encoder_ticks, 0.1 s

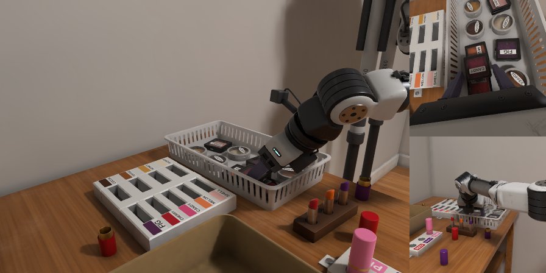R joints -44 82 91 91 -112 -63 -126, 784 -160 35, -4 -63 -78, -100 6 0, 65. Torso joints 572. Camera 1246 111 316, -69 -63 -36, -66 75 -3
1551,2979,3086,3081,772,1329,612,65,572

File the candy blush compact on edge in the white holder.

1550,2978,3087,3082,773,1330,612,52,572
